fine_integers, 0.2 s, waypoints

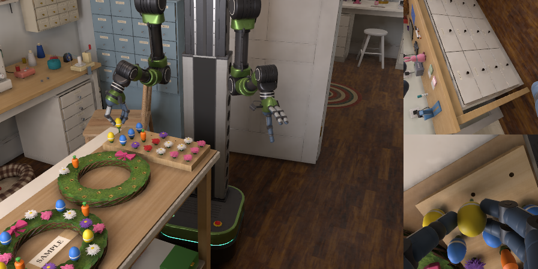R 413 -278 976, 0 0 -100, -84 54 0, 22, tips 0 -20 145, 12 18 147, -12 19 146. L 458 438 1048, 71 41 -56, -49 -28 -83, 126, tips 0 75 145, 12 -74 147, -12 -74 147. Base. Camera 1920 541 1795, -85 -24 -47, -27 96 0
41333,-27760,97587,15018,-27589,32,2206,0,-2045,14486,1151,1813,14665,-1151,1927,14628,45845,43829,104771,-19344,11142,-5897,12610,0,7518,14543,1152,-7408,14653,-1151,-7408,14653,0,0,0

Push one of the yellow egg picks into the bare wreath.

45309,-28763,101785,15018,-27576,14,746,0,-1238,14263,1152,1075,14444,-1151,1226,14427,45851,43826,104769,-19346,11142,-5900,12610,0,7519,14542,1151,-7410,14652,-1151,-7410,14652,-1,0,0
